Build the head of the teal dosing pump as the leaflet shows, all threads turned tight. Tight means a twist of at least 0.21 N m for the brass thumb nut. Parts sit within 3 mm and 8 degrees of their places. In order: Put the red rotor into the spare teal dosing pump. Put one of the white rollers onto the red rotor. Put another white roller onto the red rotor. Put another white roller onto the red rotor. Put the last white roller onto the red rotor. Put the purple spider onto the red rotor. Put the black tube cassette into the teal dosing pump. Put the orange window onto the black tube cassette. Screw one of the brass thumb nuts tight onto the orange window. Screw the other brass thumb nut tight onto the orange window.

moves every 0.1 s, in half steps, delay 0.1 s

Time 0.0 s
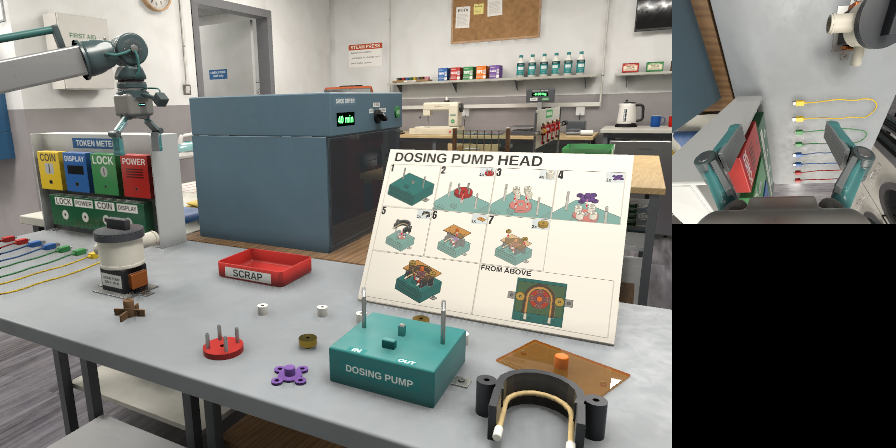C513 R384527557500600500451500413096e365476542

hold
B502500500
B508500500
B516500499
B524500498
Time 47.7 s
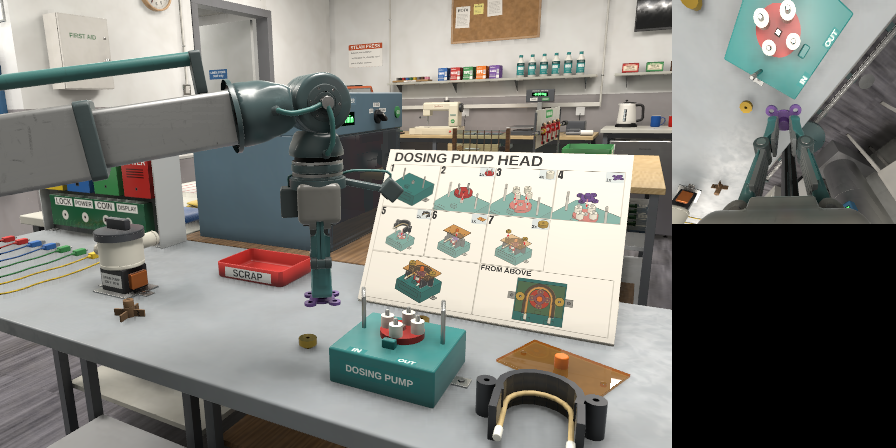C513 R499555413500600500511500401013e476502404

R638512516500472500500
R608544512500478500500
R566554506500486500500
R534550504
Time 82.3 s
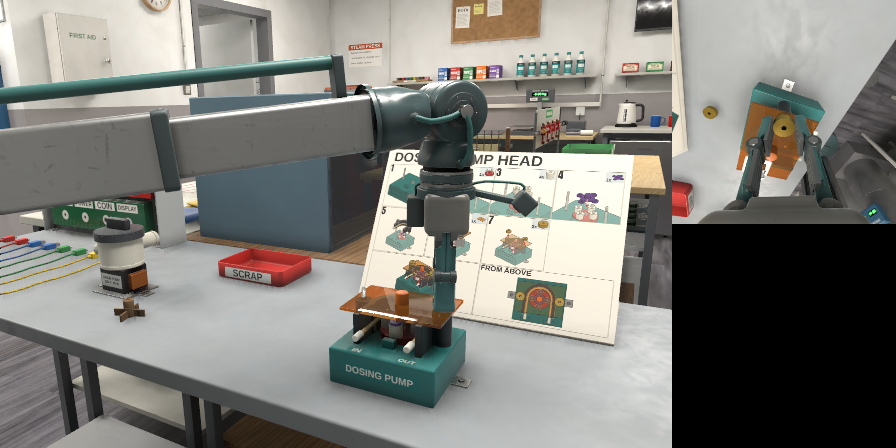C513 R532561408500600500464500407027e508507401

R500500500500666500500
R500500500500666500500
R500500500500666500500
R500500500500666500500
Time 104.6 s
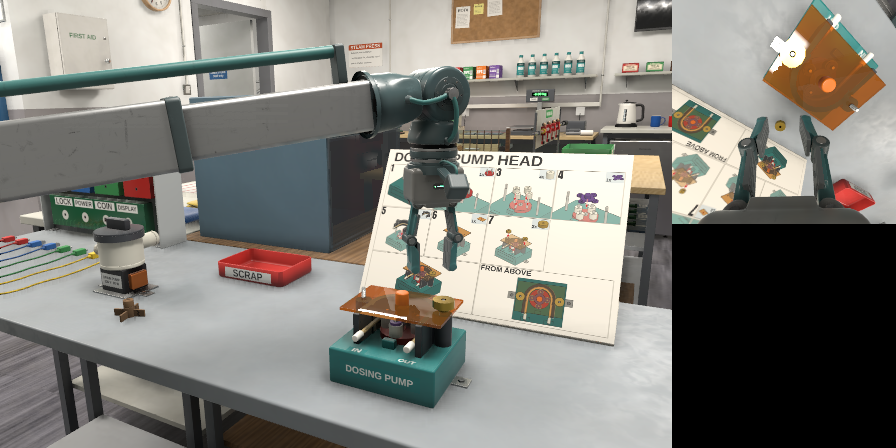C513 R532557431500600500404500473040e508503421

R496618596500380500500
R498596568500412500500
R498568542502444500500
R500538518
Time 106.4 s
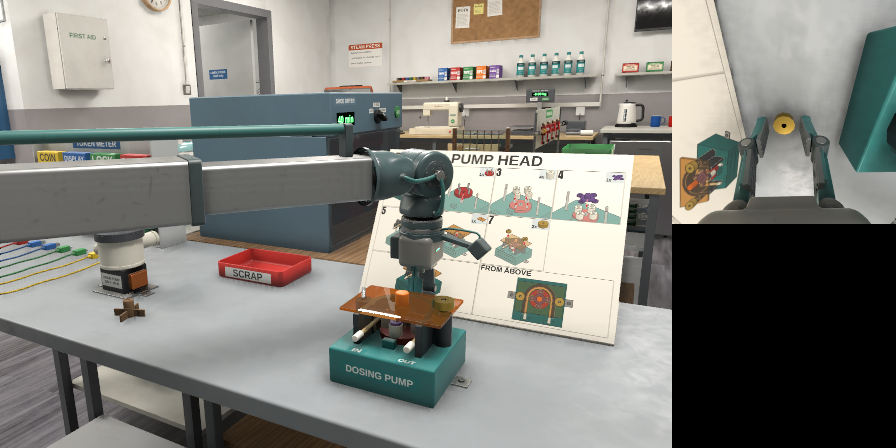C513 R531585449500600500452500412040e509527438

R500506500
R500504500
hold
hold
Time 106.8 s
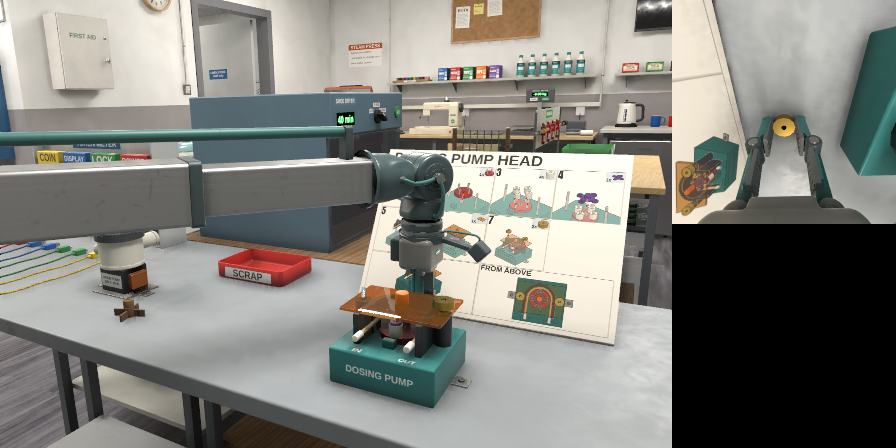C513 R531586449500600500452500412027e509528438

hold
R500500500
R500490500
R498472498500494500500
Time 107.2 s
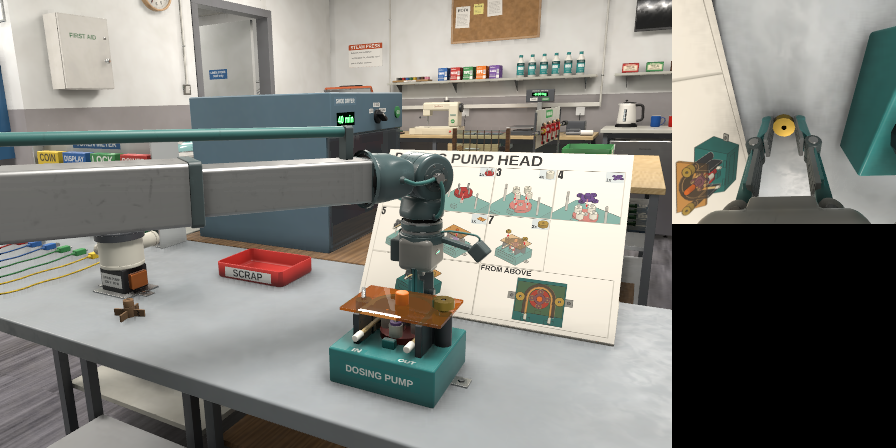C513 R531586449500600500452500412027e509528438

R494438492500472500500
R488404486500446500500
R480380478500414500500
R474370472500388500500
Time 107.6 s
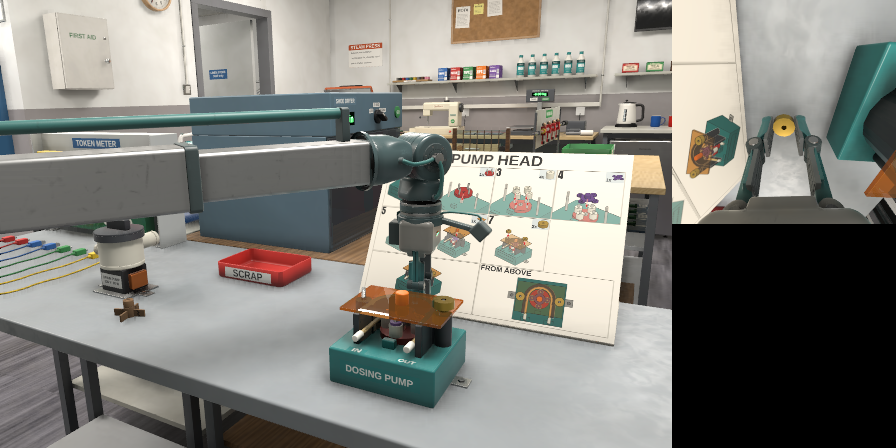C513 R530576447500600500467500406027e508522437

R470378466500368500500
R470392464500358500500
R468426462500354500500
R468458462500354500500
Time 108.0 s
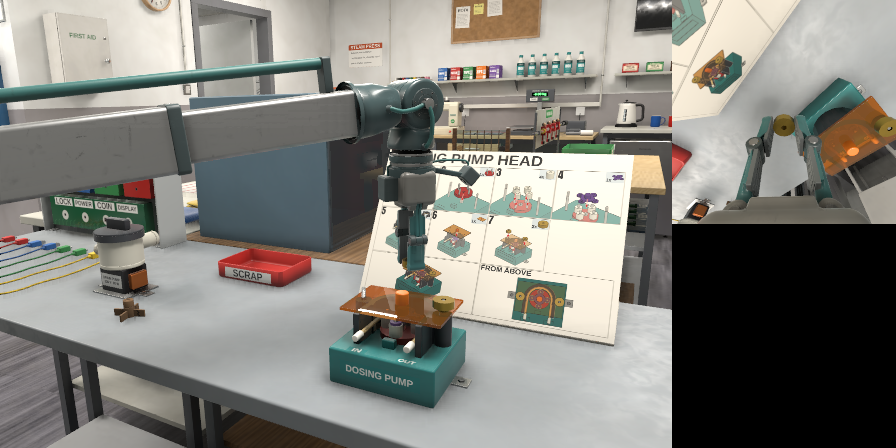C513 R526557443500600500535500406027e503505432

R468482462500354500500
R468494464498354500500
R468498464498354500500
R468500464498354500500
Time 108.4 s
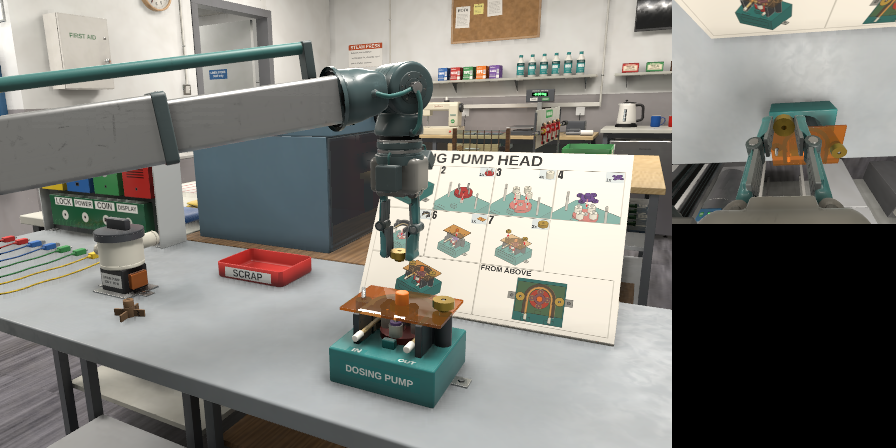C513 R521554437500600500591500458027e498500427

R468500464500352500500
R468500464500352500500
R468500462500352500500
R468500462500354500500
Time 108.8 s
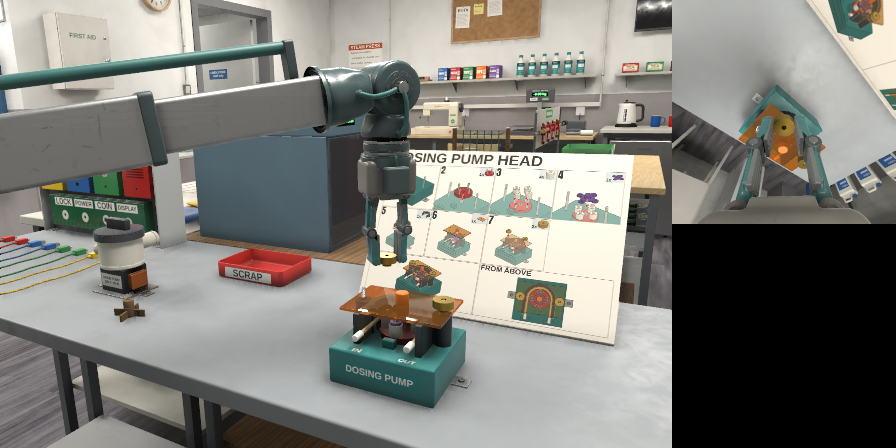C513 R515554430500600500590500544027e492500421

R468500462500354500500
R468500464500356500500
R470502466500364500500
R474506470500378500500
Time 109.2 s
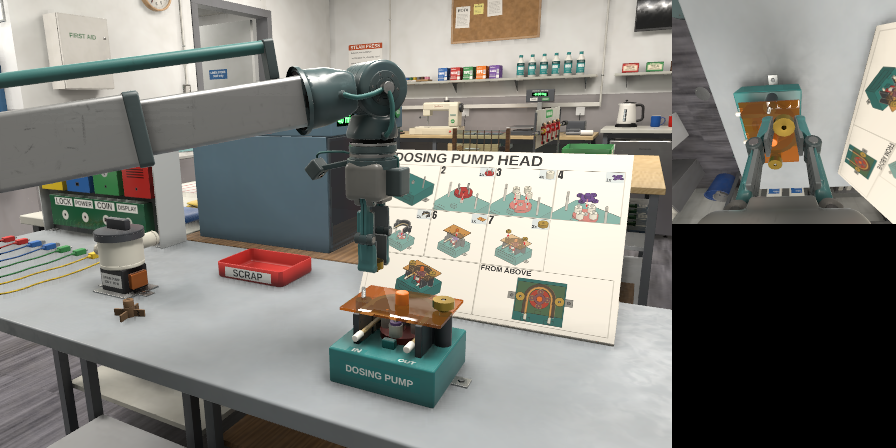C513 R510554425500600500533500594027e487500415

R480514478500410500500
R488520486500440500500
hold
R498510496
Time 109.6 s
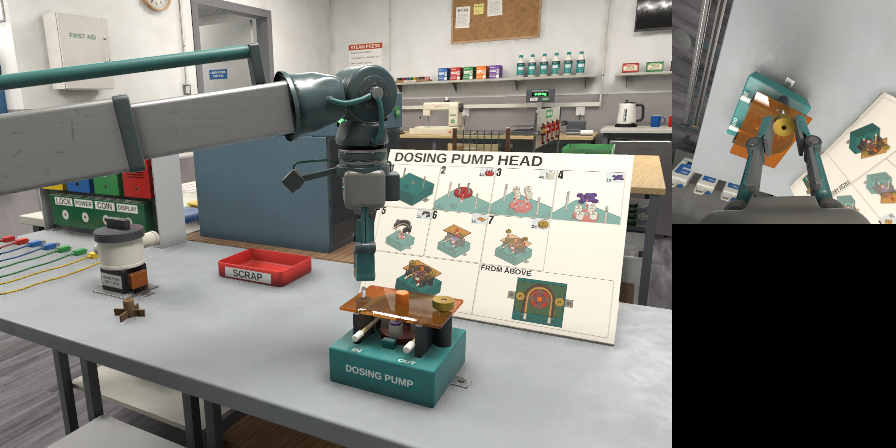C513 R507556422500600500495500600027e484502413

hold
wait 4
R500502500
R500506502
R500510502
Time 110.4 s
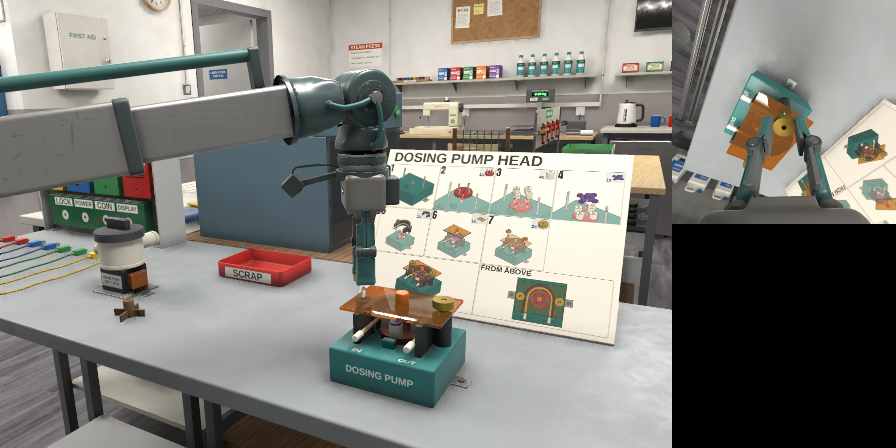C513 R507557422500600500491500600027e484503412

R500512502
R500512500
R500514500
R500514500
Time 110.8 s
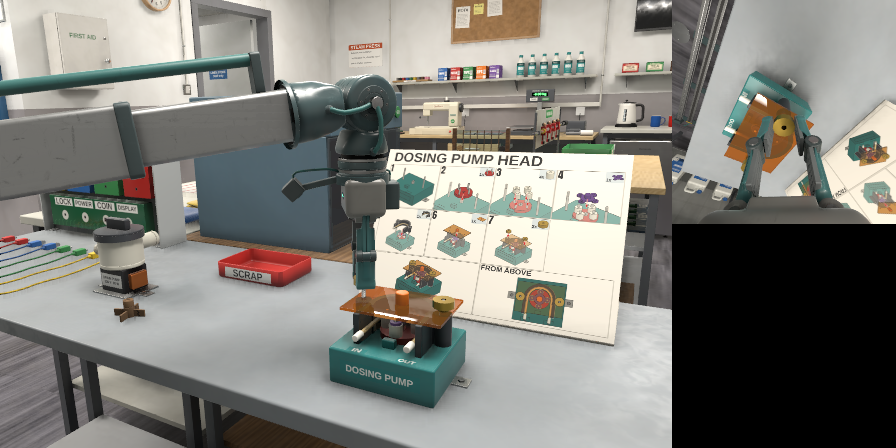C513 R507559422500600500491500600027e484505412

R500514500
R500512500
hold
hold
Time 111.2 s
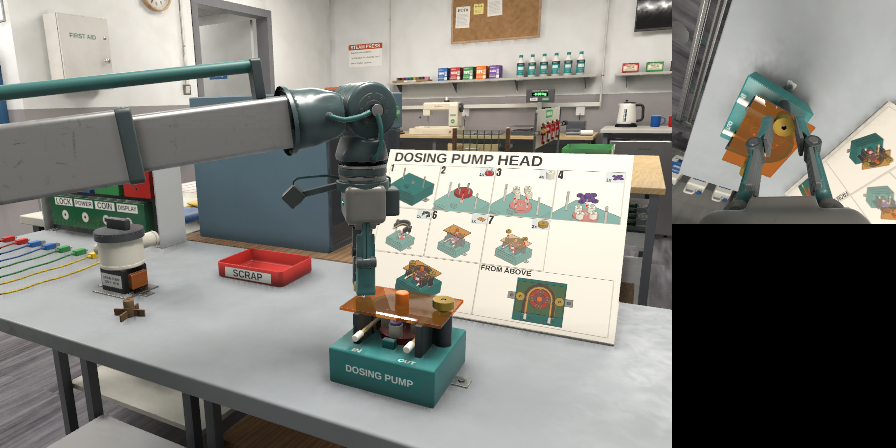C513 R507561422500600500491500600027e484506412

R500502500500548500500
R500502500500598500500
R500502500500640500500
R500502500500658500500
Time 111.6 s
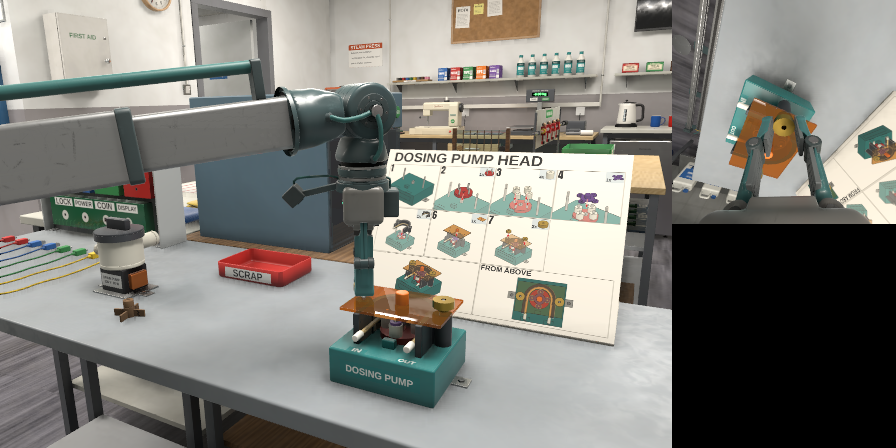C513 R507561422500600500510500600027e484506412

R500502502500664500500
R500502502500664500500
R500502502500666500500
R500502502500666500500
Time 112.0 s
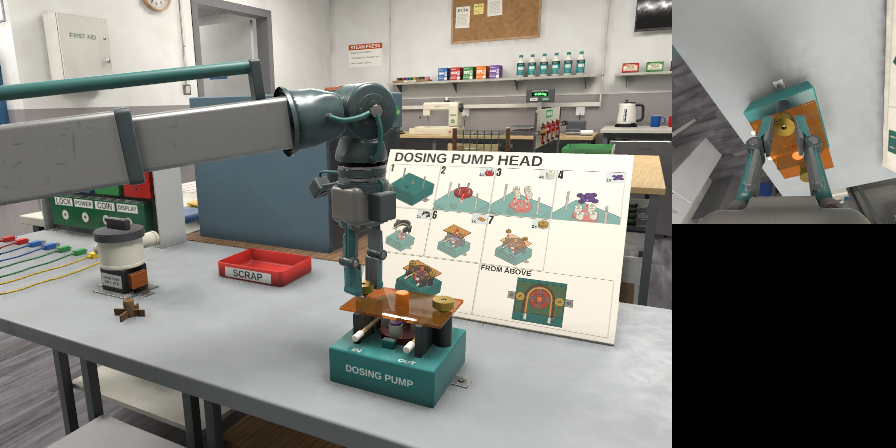C513 R507561422500600500587500549027e484507412

R500502502500666500500
R500502502500666500500
R500502502500666500500
R500502502500666500500
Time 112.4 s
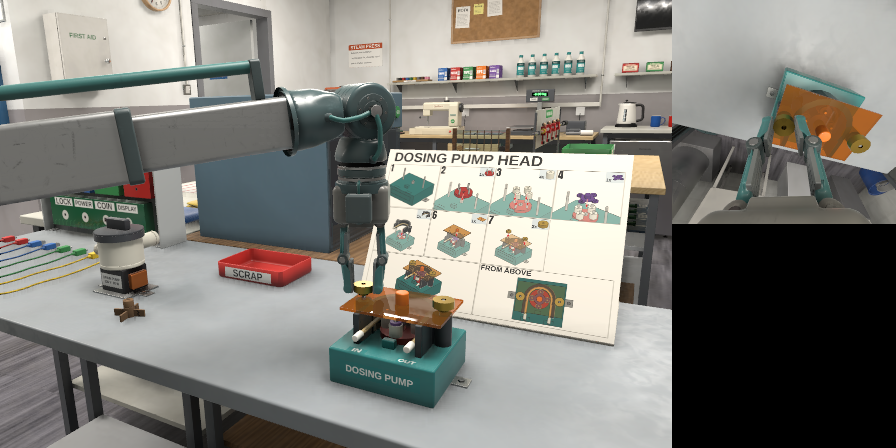C513 R507561422500600500593500463027e484507412

R500502502500666500500
R500502502500666500500
R500502502500666500500
R500502500500666500500
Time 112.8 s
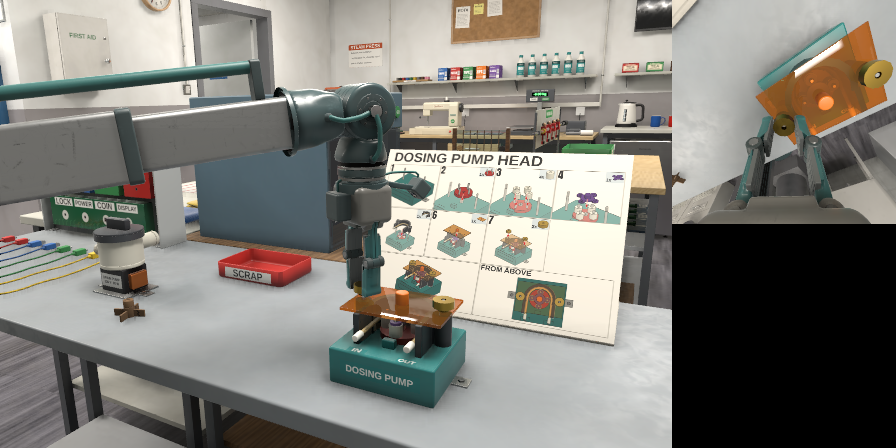C513 R507561422500600500529500404027e484507413

R500502500500666500500
R500502500500666500500
R500502500500666500500
R500502500500666500500
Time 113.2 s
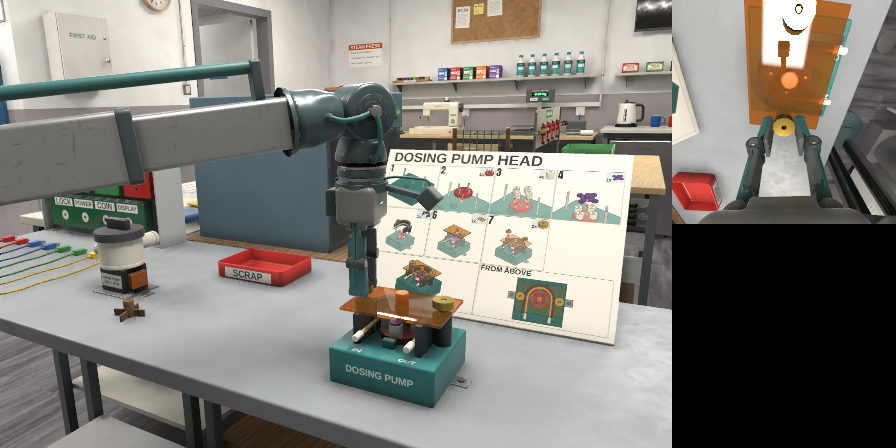C513 R507561422500600500444500417027e484507413

R500502500500666500500
R500502500500666500500
R500502500500666500500
R500502500500666500500
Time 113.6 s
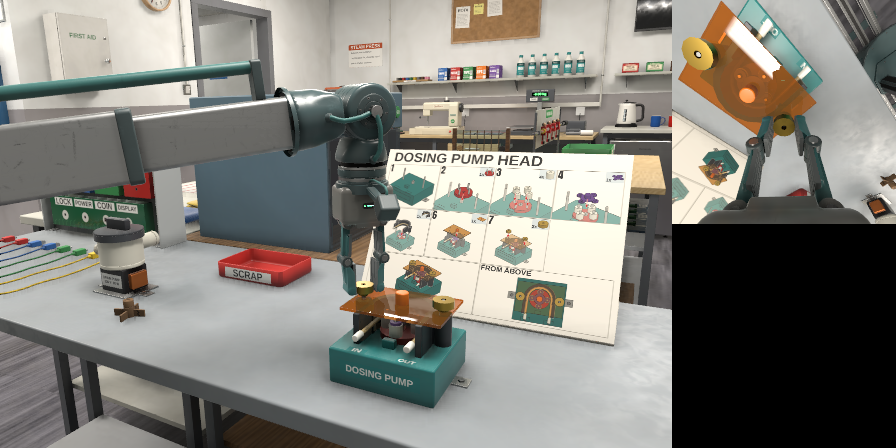C513 R507561422500600500400500491027e484507413

R500502500500666500500
R500502500500658500510
R500502500500616500506
R500502500500568500500
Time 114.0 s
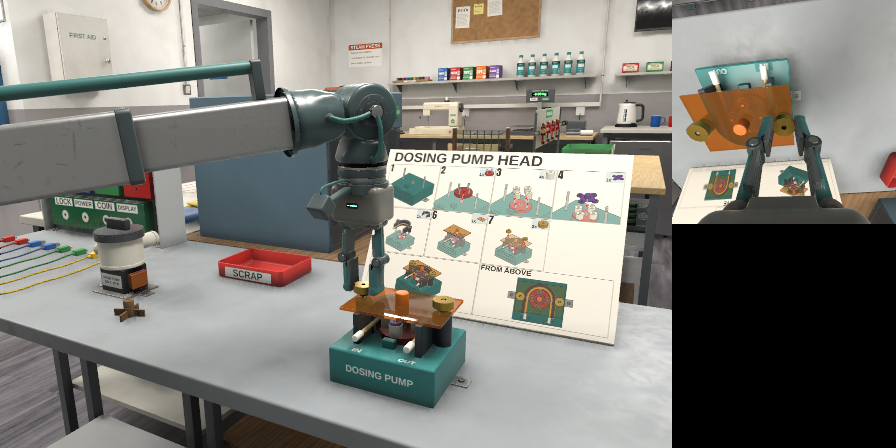C513 R507561422500600500429500570027e484507412

R500502500500530500500
R500500500
hold
hold
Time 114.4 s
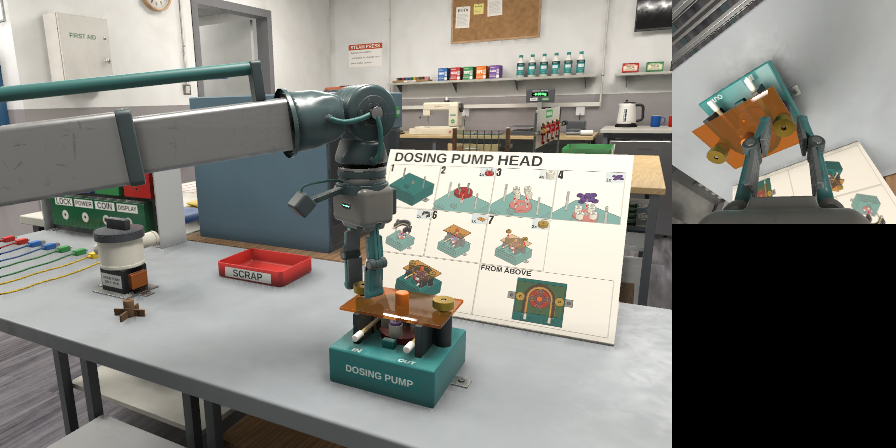C513 R507561422500600500444500583033e484507412

hold
R500500500500450500500
R500500500500402500500
R500500500500360500500
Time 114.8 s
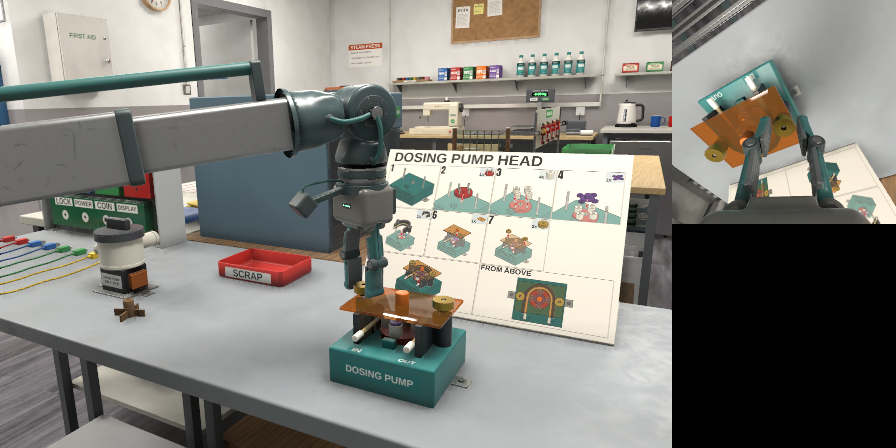C513 R507561422500600500430500571033e484507412

R500500500500344500500
R500500500500336500500
R500500500500334500500
R500500500500334500500
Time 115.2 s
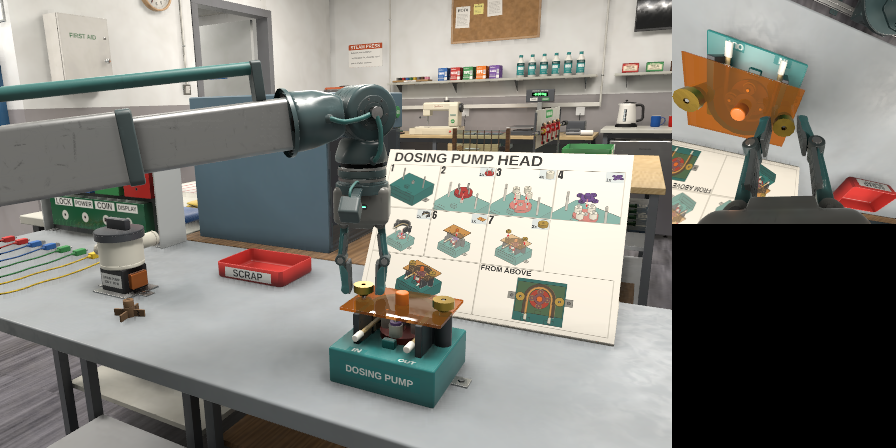C513 R507561422500600500400500494033e484507413

R500500500500334500500
R500500500500334500500
R500500500500334500500
R500500500500334500500
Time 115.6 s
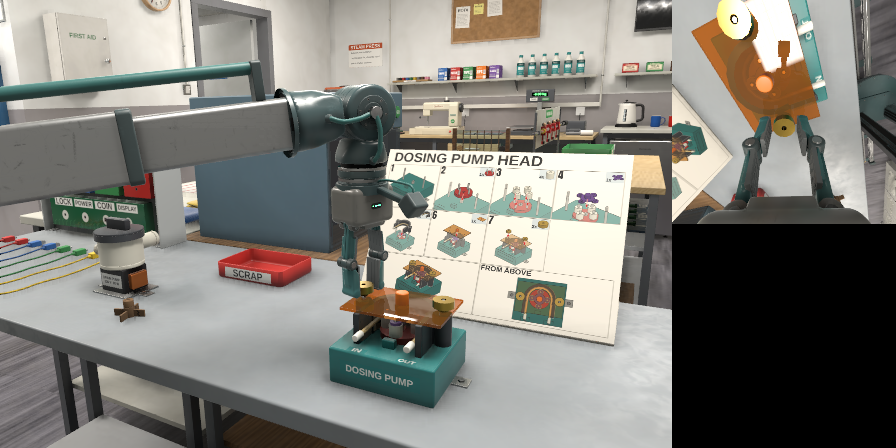C513 R507561422500600500442500419033e484507413

R500500500500334500500
R500500500500332500500
R500500500500332500500
R500500500500334500500
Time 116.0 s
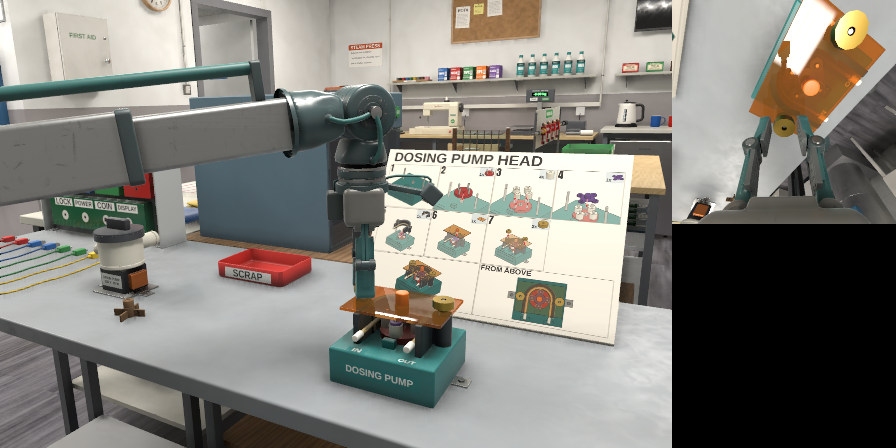C513 R507561422500600500516500401033e484507413

R500500500500334500500
R500500500500334500500
R500500500500334500500
R500500500500334500500
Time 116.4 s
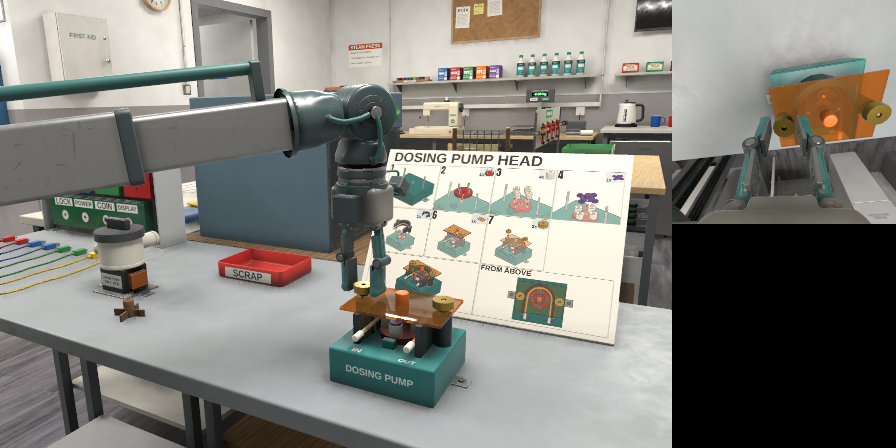C513 R507561422500600500592500461033e484507412

R500500500500334500500
R500500500500334500500
R500500500500342500488
R500500500500382500500
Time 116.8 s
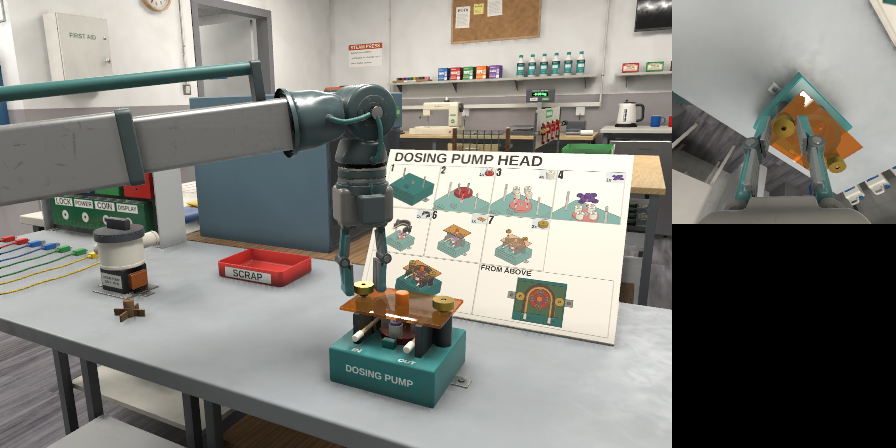C513 R507561422500600500593500537033e484507412

R500500500500430500500
hold
hold
R500500500500498500493
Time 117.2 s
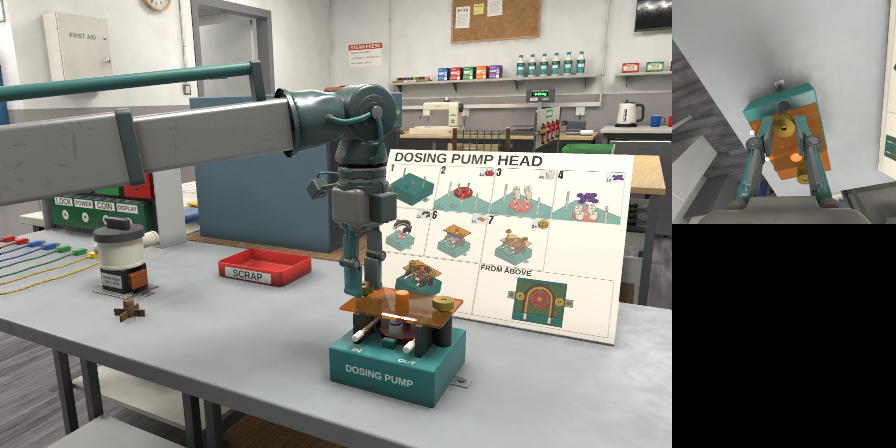C513 R507561422500600500571500570027e484507412

R500500500500508500504
R500500500500550500500
R500500500500598500500
R500500500500636500500
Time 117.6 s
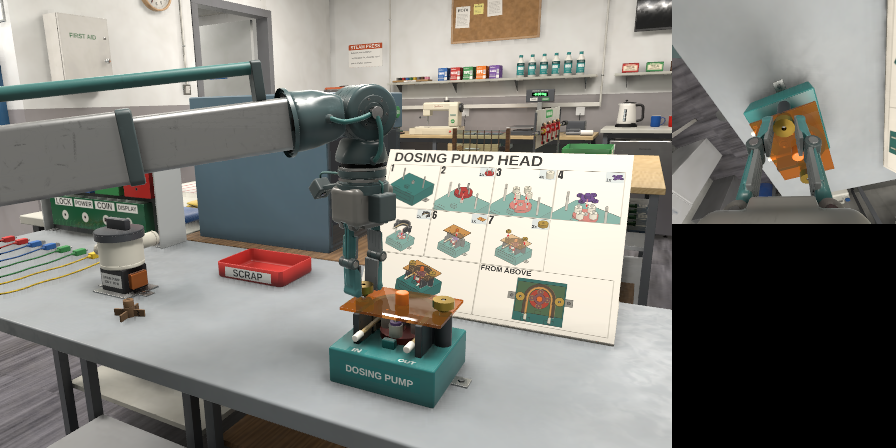C513 R507561422500600500583500555025e484507412

R500500500500654500504
R500500500500662500500
R500500500500666500500
R500500500500666500500
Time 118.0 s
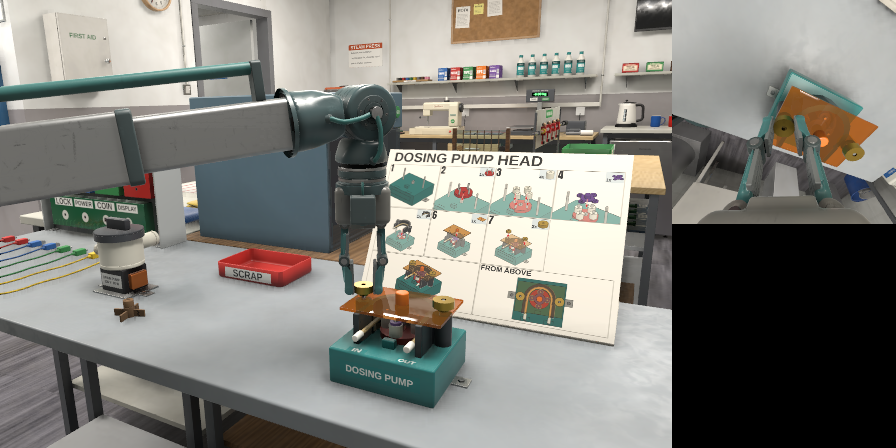C513 R507561422500600500597500475025e484507412

R500500500500666500500
R500500500500666500500
R500500500500668500500
R500500500500668500500
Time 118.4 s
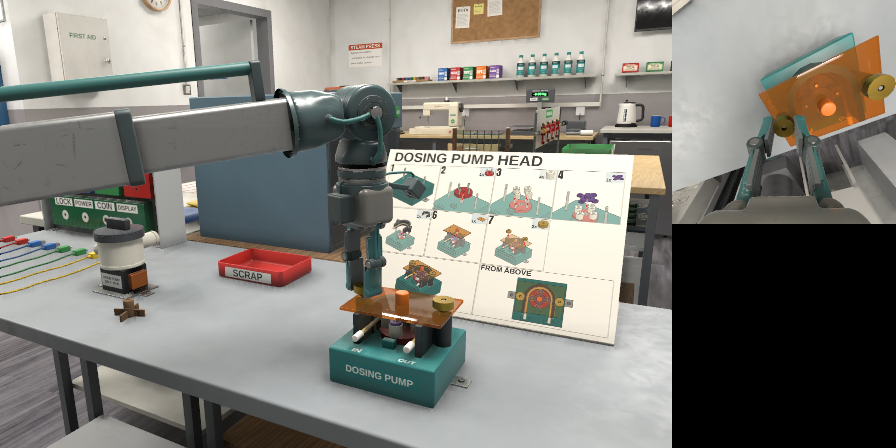C513 R507561422500600500541500409025e484507412

R500500500500666500500
R500500500500666500500
R500500500500666500500
R500500500500668500500
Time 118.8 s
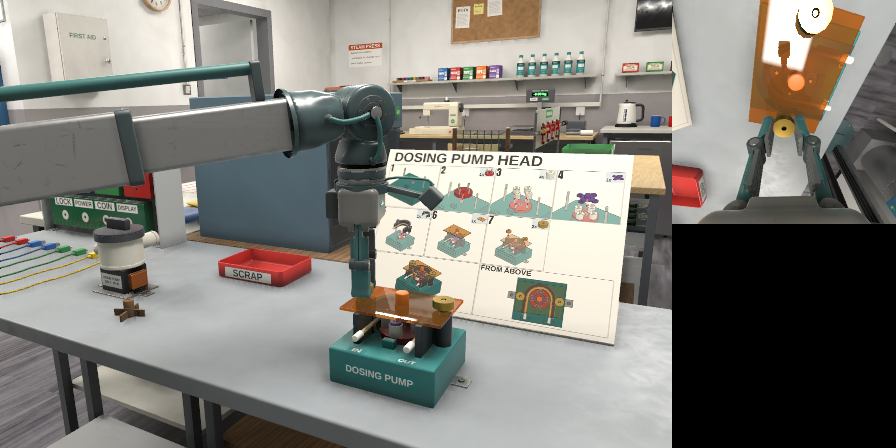C513 R507561422500600500465500406025e484507412

R500500500500668500500
R500500500500666500500
R500500502500666500500
R500500502500666500500
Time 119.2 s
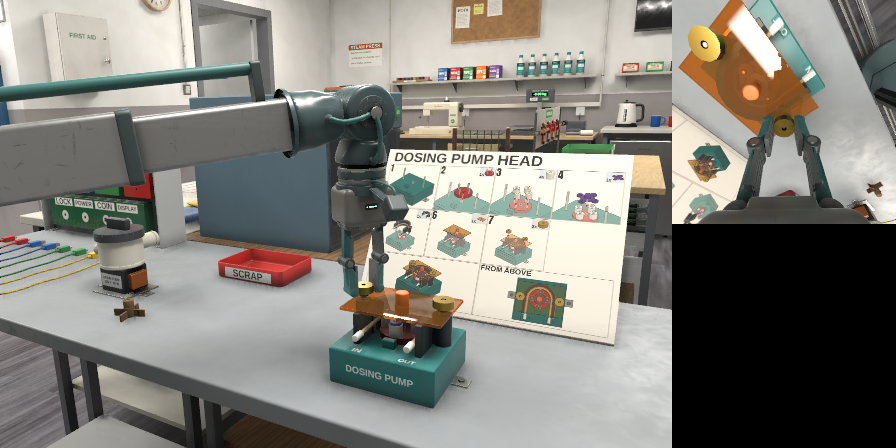C513 R507561422500600500402500480025e484507413

R500500502500666500500
R500500502500666500500
R500500500500658500510
R500500500500618500508
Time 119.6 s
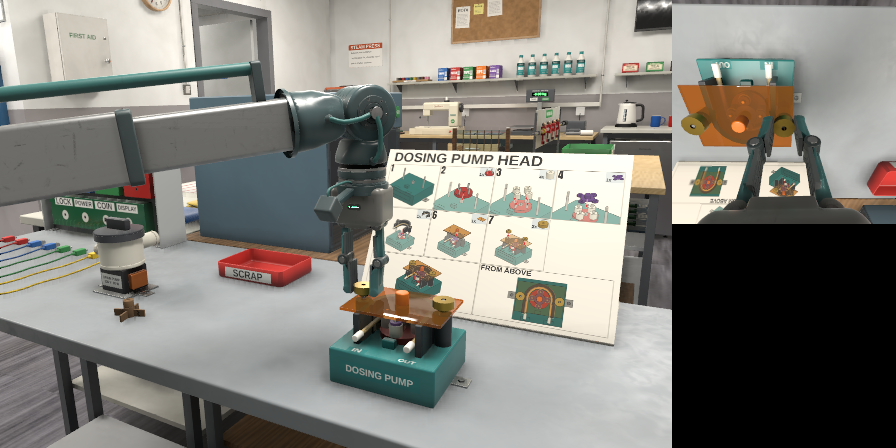C513 R507561422500600500416500554025e484507413

R500500500500570500500
hold
hold
hold
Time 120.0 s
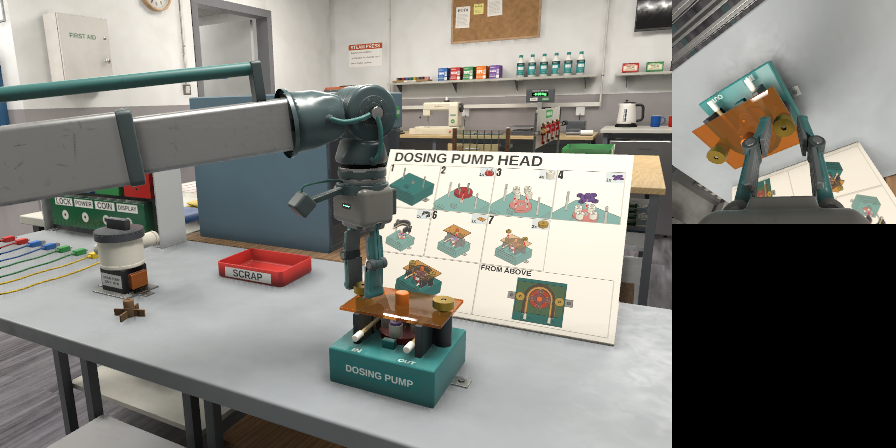C513 R507561422500600500444500583033e484507413

hold
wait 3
R500500500500450500500
R500500500500402500500
R500500500500360500500
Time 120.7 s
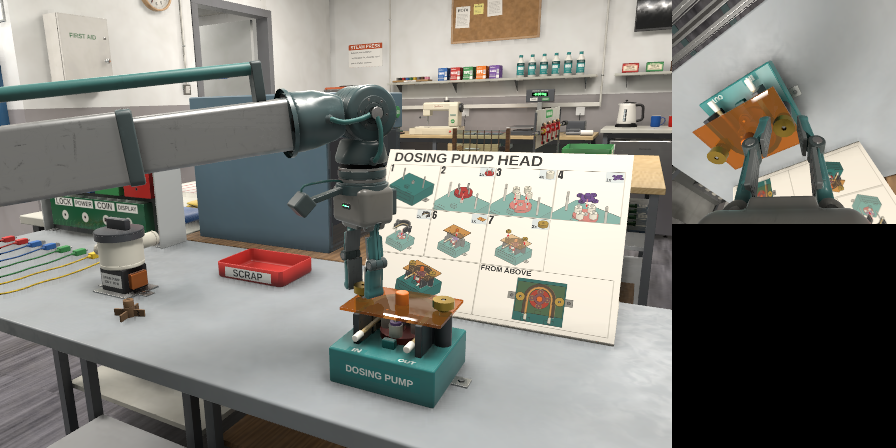C513 R507561422500600500441500581033e484507413

R500500500500344500500
R500500500500336500500
R500500500500334500500
R500500500500334500500
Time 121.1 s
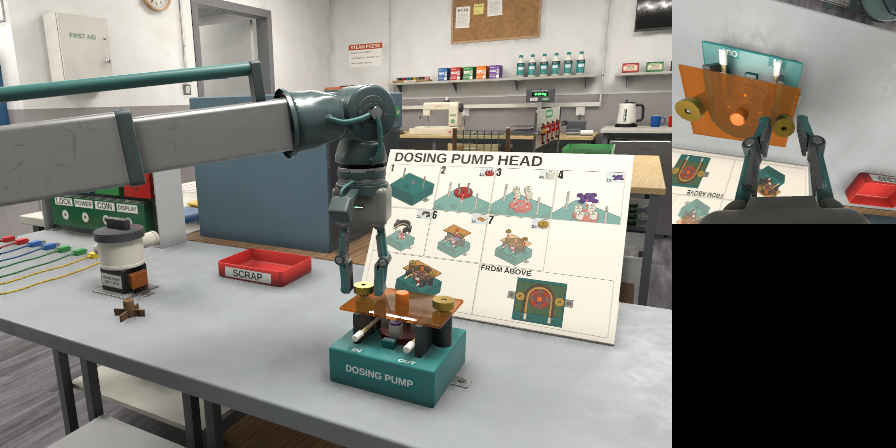C513 R507561422500600500400500505033e484507413

R500500500500334500500
R500500500500334500500
R500500500500334500500
R500500500500334502500
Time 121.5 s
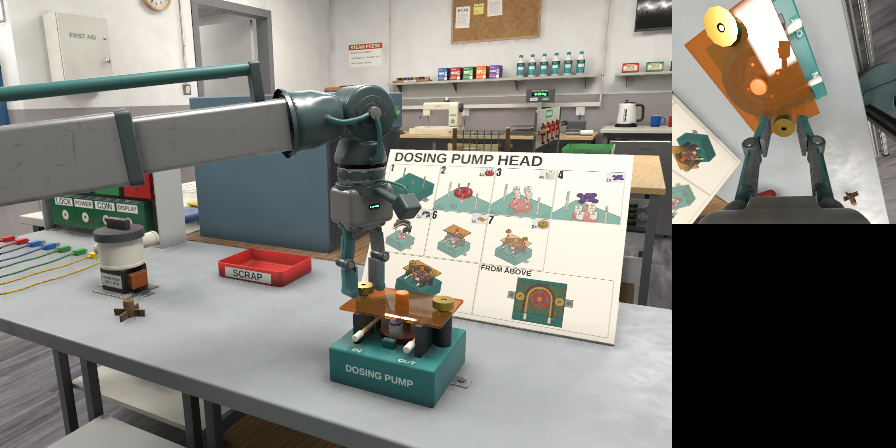C513 R507561422500600500425500434033e484507413

R500500500500334502500
R500500500500332500500
R500500500500332500500
R500500500500334500500
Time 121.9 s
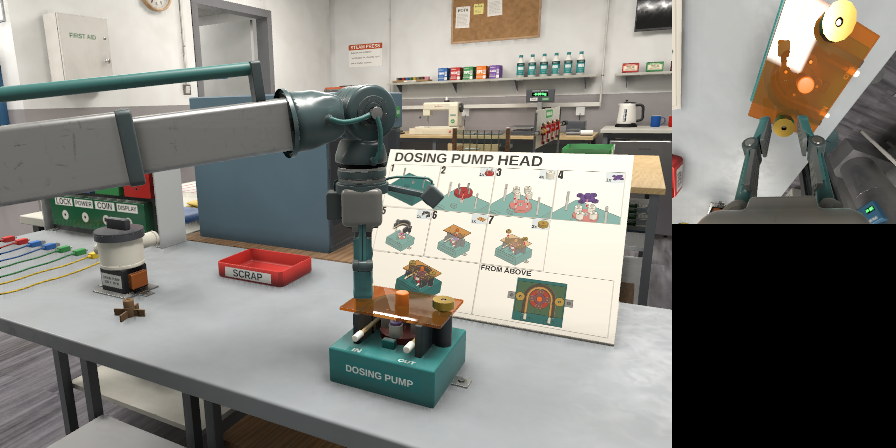C513 R507561422500600500516500401033e484507412

R500500500500334500500
R500500500500334500500
R500500500500334500500
R500500500500334500500
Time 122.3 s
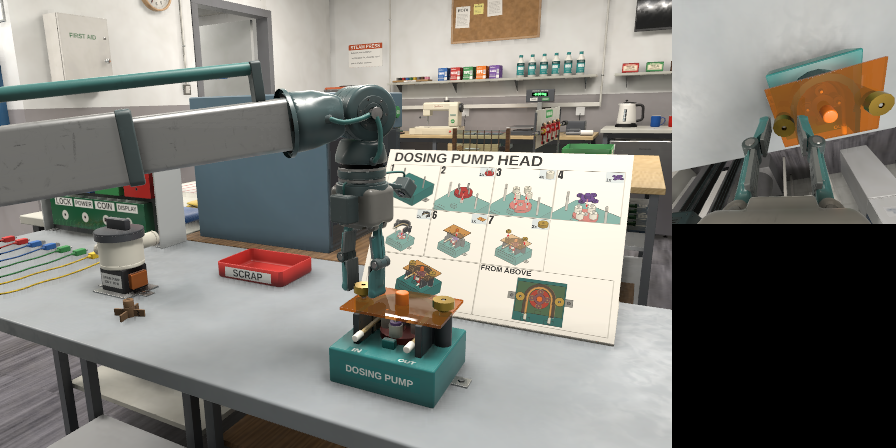C513 R507561422500600500587500451033e484507412

R500500500500334500500
R500500500500332500500
R500500500500340500488
R500500500500382500500
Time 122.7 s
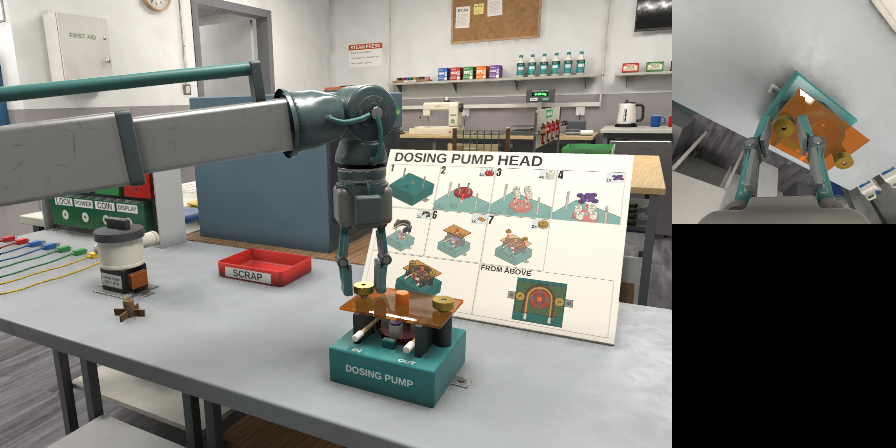C513 R507561422500600500597500526033e484507412

hold
hold
R500500500500490500500
hold
